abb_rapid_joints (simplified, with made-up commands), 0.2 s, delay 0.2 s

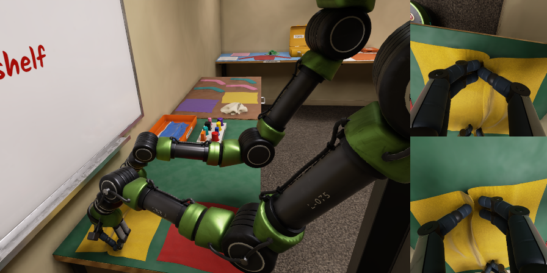R joints -13 25 76 -11 -63 -163, 668 -109 15, -2 0 -100, -100 4 2, 10, tips 0 -20 143, 12 8 145, -12 7 145. L joints -16 24 76 -13 -63 -160, 660 80 14, -2 0 -100, 100 5 -2, 0, tips 0 7 142, 12 -6 144, -12 -7 144. Torso joints 599. Base. Camera 264 516 614, 21 -87 -46, -98 -20 -6
T_ROB_R: MoveAbsJ [-12.5,24.7,75.5,-10.6,-63.0,-163.4], v10, fine, tool0;
T_ROB_R: g_MoveTo 10.4;
T_ROB_R: Set_thumb [0.0,-19.8,143.1];
T_ROB_R: Set_index [11.5,8.0,144.9];
T_ROB_R: Set_middle [-11.5,7.3,144.9];
T_ROB_L: MoveAbsJ [-15.7,24.2,76.1,-12.9,-63.3,-159.7], v10, fine, tool0;
T_ROB_L: g_MoveTo 0.0;
T_ROB_L: Set_thumb [0.0,7.1,142.1];
T_ROB_L: Set_index [11.5,-5.9,143.8];
T_ROB_L: Set_middle [-11.5,-6.9,143.9];
Set_torso [599.3];
Set_base [0.0,0.0,0.0];

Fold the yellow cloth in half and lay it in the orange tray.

T_ROB_R: MoveAbsJ [-12.5,25.1,74.6,-10.5,-63.0,-163.5], v20, fine, tool0;
T_ROB_R: g_MoveTo 0.0;
T_ROB_R: Set_thumb [0.0,-11.7,142.1];
T_ROB_R: Set_index [11.5,1.0,142.9];
T_ROB_R: Set_middle [-11.5,1.0,143.5];
T_ROB_L: MoveAbsJ [-15.7,24.1,75.3,-12.9,-62.7,-159.5], v20, fine, tool0;
T_ROB_L: g_MoveTo 8.4;
T_ROB_L: Set_thumb [0.0,13.2,144.5];
T_ROB_L: Set_index [11.5,-11.6,146.5];
T_ROB_L: Set_middle [-11.5,-11.7,146.2];
Set_base [0.0,-0.1,0.0];
